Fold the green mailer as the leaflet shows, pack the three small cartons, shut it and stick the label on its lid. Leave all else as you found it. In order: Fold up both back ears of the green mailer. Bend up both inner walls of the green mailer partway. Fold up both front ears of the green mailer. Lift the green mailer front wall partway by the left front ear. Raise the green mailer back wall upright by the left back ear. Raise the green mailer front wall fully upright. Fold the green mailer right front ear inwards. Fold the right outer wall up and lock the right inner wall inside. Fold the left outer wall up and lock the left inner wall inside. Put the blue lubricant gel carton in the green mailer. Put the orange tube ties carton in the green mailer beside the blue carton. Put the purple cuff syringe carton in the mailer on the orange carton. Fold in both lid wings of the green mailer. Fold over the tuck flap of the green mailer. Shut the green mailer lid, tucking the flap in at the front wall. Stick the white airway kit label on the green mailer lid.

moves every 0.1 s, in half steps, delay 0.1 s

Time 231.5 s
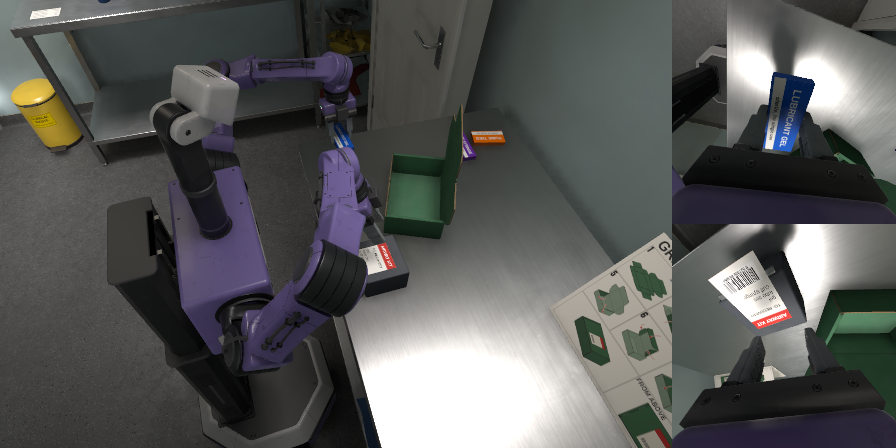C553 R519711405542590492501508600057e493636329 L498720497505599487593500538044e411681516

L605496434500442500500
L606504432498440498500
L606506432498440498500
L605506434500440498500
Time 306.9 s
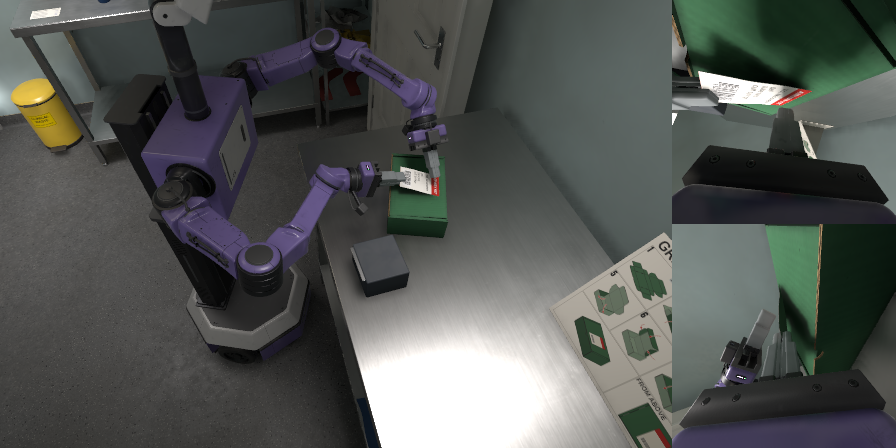C553 R540721457595521523478597503000e454694368 L561720456522571433595500531000e488679550

L498526500
L500516500
L500508500
hold
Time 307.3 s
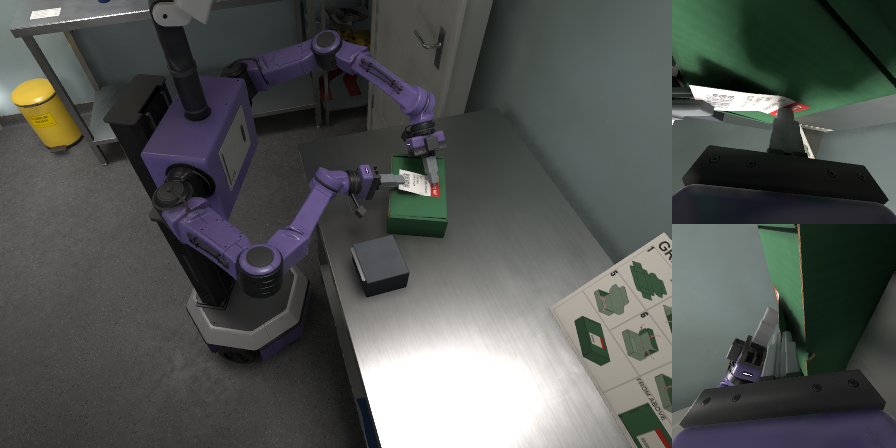C553 R539723457595521523478598503000e454695368 L561725456522570433595500531000e488681551

hold
R500496500500500500512
R496492501
R479486501
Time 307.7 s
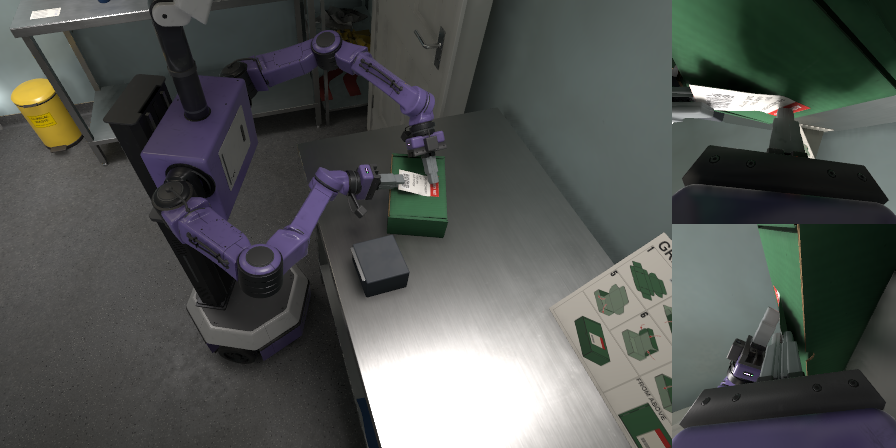C553 R539723457595521523478598503012e454695368 L561725456522570432595500531000e488681551

R458486505500498502500
R429496506502498511500
R421516505502500519500
R446548496502500519500
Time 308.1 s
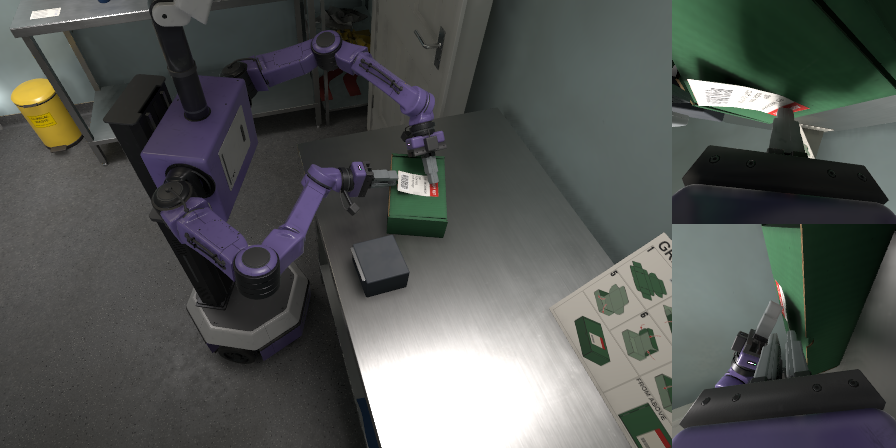C553 R532721457594523524476597503012e453694366 L561725456522570432595500531000e488681551

R483570486501500515500
R510562484502500509500 L496506501
R517532489 L489506502
R511508496 L469506503
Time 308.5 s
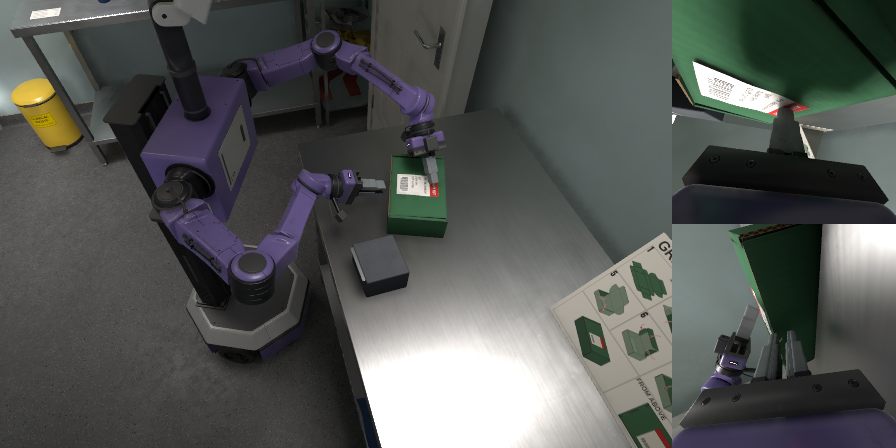C553 R526731456592531524467594504012e451696364 L561725456523570432595500532000e488681551

L449506507
L437506508e484482542
L433508507
L433508507
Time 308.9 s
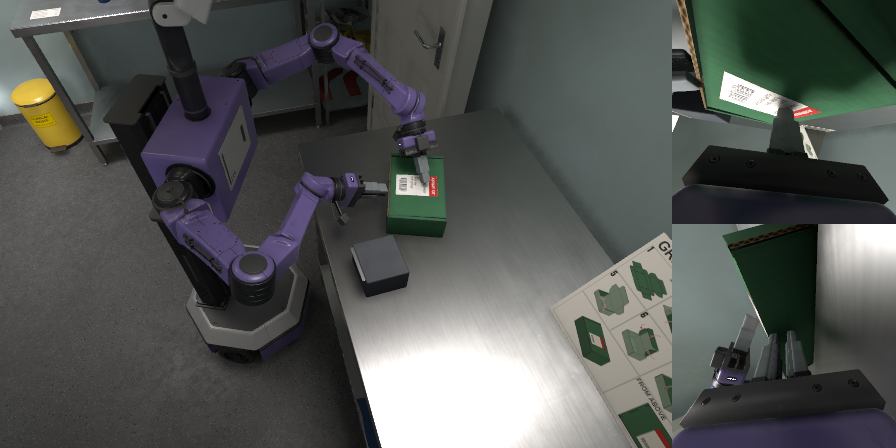C553 R527732455592532524466594504012e451696364 L554725457523570433595499532000e486678557

L433506507
L433506507
R500498500 L435504506
R483490502 L456484504
